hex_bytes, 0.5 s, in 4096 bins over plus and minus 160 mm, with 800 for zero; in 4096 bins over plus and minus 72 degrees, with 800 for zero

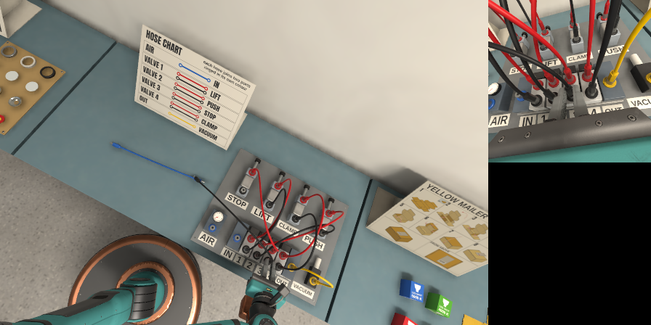R 232 871 -65, 31 64 70, 92 0 -40, 14. Base. Camera 961, 16 94 31, 99 -17 0

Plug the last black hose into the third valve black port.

7B07FD8448017DE800FF1800800800
